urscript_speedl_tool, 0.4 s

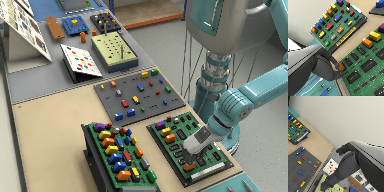R -5 387 963, 0 100 0, -91 0 -42, 96, tips 15 -12 123, 21 106 124, 4 106 125. L 164 720 520, 10 99 4, 90 -11 42, 8, tips 15 -29 125, 15 -62 125, 6 -43 74. Base. Camera 780, 1 67 74, 100 -1 0

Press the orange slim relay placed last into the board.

speedl(in_tool([0.000, 0.000, 0.000, 0.00, 0.00, 0.00]), a=5) # right
rq_move(0) # right
set_thumb([0.000, 0.000, 0.000]) # right
set_index([0.000, 0.000, 0.000]) # right
set_middle([0.000, 0.000, 0.000]) # right
speedl(in_tool([-0.010, -0.004, 0.043, 0.15, 0.01, 0.00]), a=5) # left
rq_move(228) # left
set_thumb([0.000, 0.000, 0.000]) # left
set_index([-0.001, -0.007, -0.001]) # left
set_middle([0.000, 0.000, 0.000]) # left
set_base([0.000, 0.000, -0.002])
